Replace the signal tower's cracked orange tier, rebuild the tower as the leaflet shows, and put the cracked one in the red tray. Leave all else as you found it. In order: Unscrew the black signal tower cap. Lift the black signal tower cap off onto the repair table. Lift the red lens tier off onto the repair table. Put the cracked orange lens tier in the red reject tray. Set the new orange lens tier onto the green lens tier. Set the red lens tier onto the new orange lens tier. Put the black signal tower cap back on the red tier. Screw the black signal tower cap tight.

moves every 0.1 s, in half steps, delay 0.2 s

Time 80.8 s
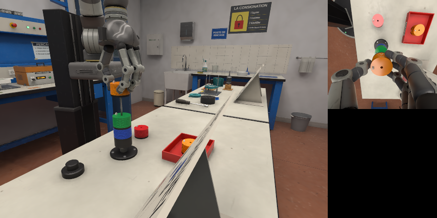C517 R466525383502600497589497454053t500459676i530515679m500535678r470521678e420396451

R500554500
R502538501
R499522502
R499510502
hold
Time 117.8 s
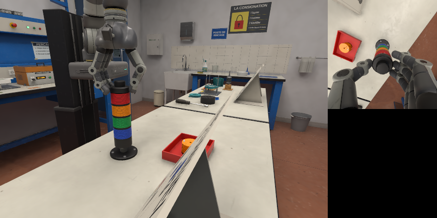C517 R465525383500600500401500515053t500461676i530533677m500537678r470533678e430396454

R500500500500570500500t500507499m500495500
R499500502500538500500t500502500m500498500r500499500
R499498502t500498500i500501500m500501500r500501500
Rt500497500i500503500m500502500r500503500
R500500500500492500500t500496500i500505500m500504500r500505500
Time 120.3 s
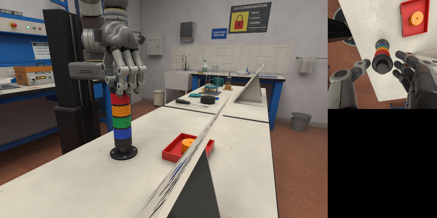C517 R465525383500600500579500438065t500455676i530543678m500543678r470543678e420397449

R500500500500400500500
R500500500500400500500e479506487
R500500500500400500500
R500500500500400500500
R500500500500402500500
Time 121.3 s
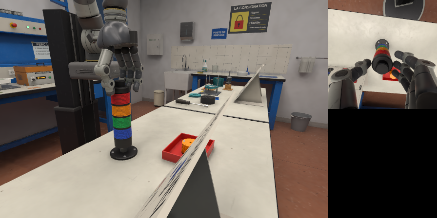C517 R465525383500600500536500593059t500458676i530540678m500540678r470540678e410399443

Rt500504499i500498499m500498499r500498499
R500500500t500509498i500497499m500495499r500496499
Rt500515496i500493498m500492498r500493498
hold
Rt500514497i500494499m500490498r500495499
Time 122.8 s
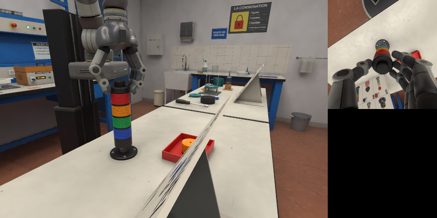C517 R465525383500600500591500541054t500461676i530533677m500538678r470533677e415398446

R500500500500600500500t500511498i500497500m500492499r500497500
R500498500500600500500
R500498500500600500500t500509499
R501500498500600500500t500507499m500493499
R501500498499600502500t500505499i500501500m500494499r500501500e511498505
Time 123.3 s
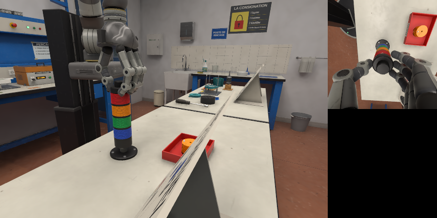C517 R465525383500600500585500447053t500463676i530531677m500538678r470531677e419397448

R501500498499600502500t500504499i500502500r500502500
R500500497500600500500t500503499i500503500m500495499
R500500497500600500500r500502500
R498500499500600500500t500505499i500501500m500494499r500501500
R500500500498600499500t500508499i500499500r500499500
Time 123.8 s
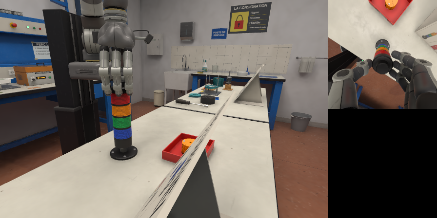C517 R465525383500600500503500400054t500461676i530533677m500538678r470533677e424397450

R500500500500600500500t500509498i500498500m500493499r500498500
R500500500500600500500t500510498e508498503
R498500499500600500500t500508498
R498500499500600500500t500507499m500494499
R498500499499600502500t500506499r500501500
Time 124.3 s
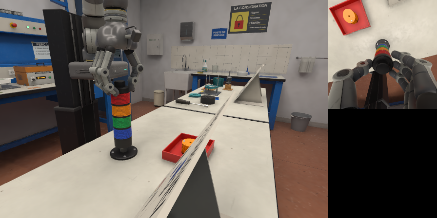C517 R465525383500600500419500441053t500462676i530532677m500538678r470532677e427396452

R498500499500600500500i500501500
R498500499500600500500t500505499
R497500500500598500500r500501500
R497500500500586500500e506500505
R497500500500570500500t500504499m500496499
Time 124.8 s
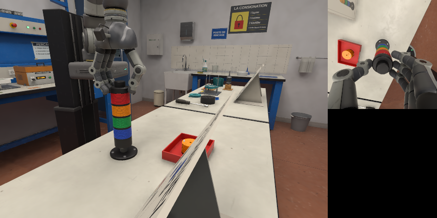C517 R466525383500600500406500534053t500461676i530532677m500538678r470532677e431396454

R497500500500540500500t500502500m500499500
R499500502t500499500m500501500
R499500502500498500500t500498500i500502500m500502500r500502500
R500500500500490500500t500497500i500504500m500504500r500504500
R500500500500468500500t500496500i500505500m500505500r500505500
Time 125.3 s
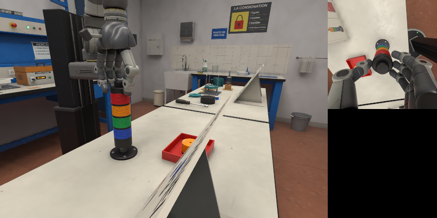C517 R465525383500600500429500570055t500460676i530532677m500538678r470533677e433396455

R500500500500440500500t500494500i500509500r500509500
R500500500500418500500t500496500
R500500500500406500500
R500500500500402500500
R500498500500400500500i500502501e481500491
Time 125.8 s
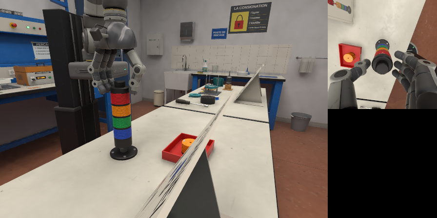C517 R465525383500600500403500525065t500455676i530541677m500543678r470542678e432396454

R502498501500400500500
R500500500500400500500
R500500500500400500500
R500500500500400500500
R499500502500400500500
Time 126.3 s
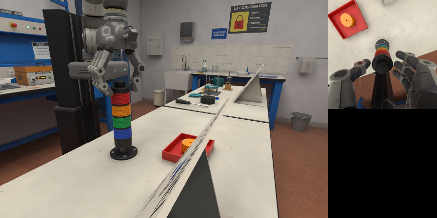C517 R465525383500600500425500434066t500455676i530544678m500543678r470543677e428396453

R499500502500402500500e481502491
R500500500500402500500
R498500499500400500500
R500500500500400500500
R500500500502400501500
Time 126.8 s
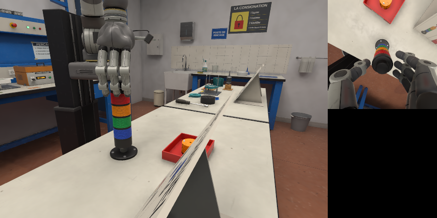C517 R465525383500600500512500401066t500455676i530544678m500543678r470543677e424397451

R500500500502400501500
R500500500500402500500e481502489
R500500500500402500500
R500500500500400500500
R500500500500400500500
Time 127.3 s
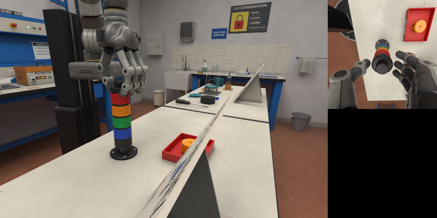C517 R465525383500600500589500455066t500455676i530544678m500543678r470543677e420397448

R500500500500400500500
R500500500500402500500e479506487
R500500500500402500500
R500500500500400500500
R500500500500402500500t500504500i500496500m500496500r500496501
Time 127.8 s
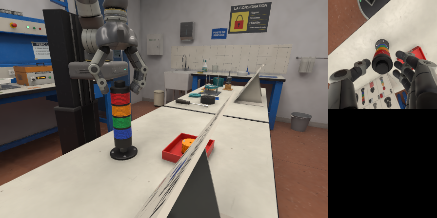C517 R465525383500600500588500548066t500454676i530544678m500543678r470543677e415398446

R500500500500414500500t500505500i500495500m500495500
R500500500500430500500t500505500i500495500m500495500r500495501e481508489
R500500500500460500500t500505500i500495500m500495500r500495500
R500500500500488500500t500505500i500495500m500495500r500495500
Rt500505499i500497499m500497499r500498499
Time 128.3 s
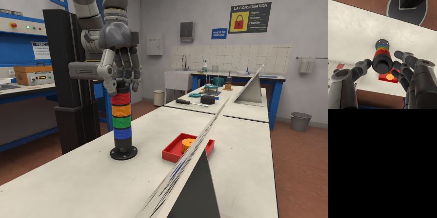C517 R465525383500600500526500596058t500458676i530539678m500539678r470539678e410400443

Rt500510498i500496499m500495499r500496499
Rt500514496i500495498m500493498r500495498
Rt500512497i500496499r500496499
Rt500512497i500495499m500490498r500495499
Rt500510498i500498500m500490499r500497500
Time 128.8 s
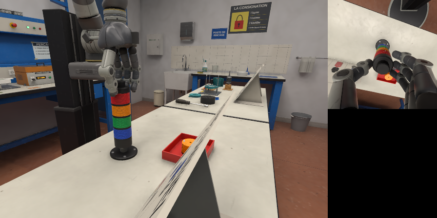C517 R465525383500600500524500597053t500462675i530533677m500539678r470532677e409400442

R502498504500506500500t500509498r500499500
R502498504500532500500t500508499i500501501m500491499
R500500503500560500500t500507499m500493499r500502501
R500500503500582500500t500506499i500501500
R500498503500596500500t500506499i500501500r500502501
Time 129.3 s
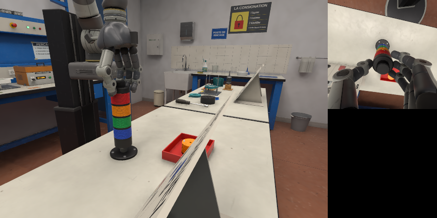C517 R465525383500600500540500591053t500462675i530531677m500539678r470530677e410400443

R502500501500600500500t500505499
R502500501500602500500i500502500e517494510
R502498501500602500500m500494499r500501500
R502500501500600500500
R502500501500600500500
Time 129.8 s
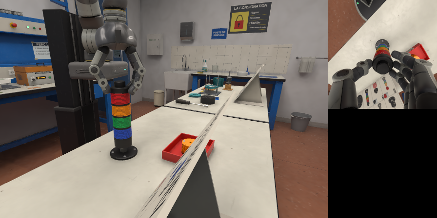C517 R465525383500600500597500522054t500462676i530533677m500539678r470532678e415398446

R500498500500600500500t500507499i500499500m500493499
R501500498500600500500r500499500e512498507
R501500498500600500500
R500498500500600500500
R501500498500600500500
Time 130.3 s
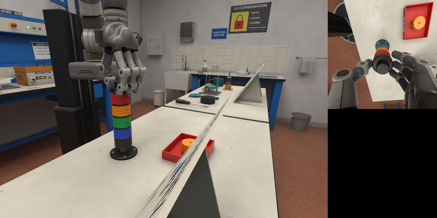C517 R465525383500600500573500432054t500461676i530533677m500538678r470532678e420397449

R500500497500600500500
R498500499500600500500r500501500
R498500499500600500500t500506499m500494499e509498504
R498500499500600500500
R498500499500600500500
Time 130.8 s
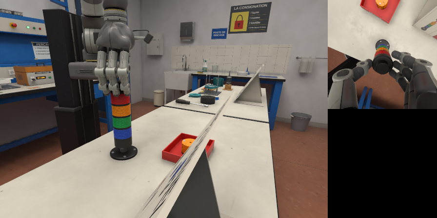C517 R465525383500600500484500401054t500461676i530532677m500538678r470532678e425396451

R498500499499600502500
R498500499500600500500
R498500499500600500500
R497500500500600500500e508500506
R497500500500600500500
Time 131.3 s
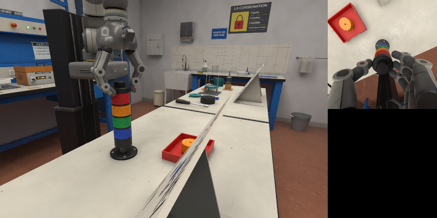C517 R466525383500600500409500458054t500461676i530532677m500538678r470532678e429396453

R497500500500600500500
R499500502500598500500
R499500502500588500500t500507498
R499500502500572500500
R499500502502540501500t500507499
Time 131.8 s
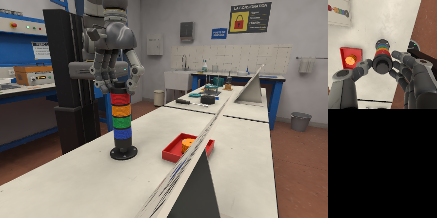C517 R465525383501600500413501550054t500461676i530532677m500538678r470532678e432396455

R499500502502512501500t500507499
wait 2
Rt500503500m500497500
R496500499500498500500t500501500m500500501
Rt500499500i500502500m500502500r500502500
R497498500500498500500t500497500i500503500m500503500r500503500
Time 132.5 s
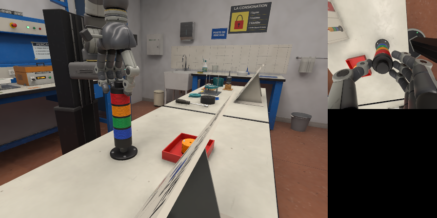C517 R466525383500600500429500570053t500461676i530532677m500538678r470532678e434396455

R498488499t500496499i500505500m500504499r500505500
R500474500t500492499i500510500m500508499r500511500
R502452501t500491500i500511501m500506500r500511500
R500434503t500497500i500506500m500501500r500506500
R495420511t500492500i500510500m500507500r500510500
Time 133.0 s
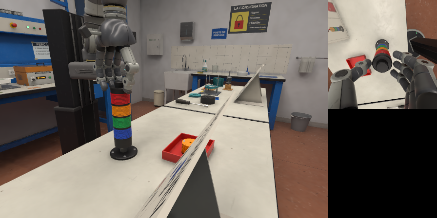C517 R465522383500600500428500569063t500457676i530537677m500542678r470538678e433396457

R489416522t500488500i500514500m500513500r500514500
R478430543
R468448564m500508500
R465464568
R468474564
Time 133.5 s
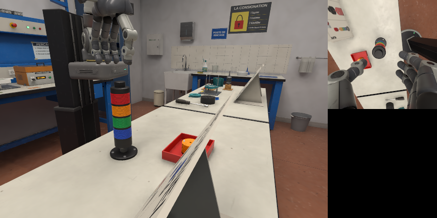C517 R463502388500600500428501569089t500444676i530555678m500555678r470555678e424391470

R479486546
R487492528
R493498512
R498500503
hold
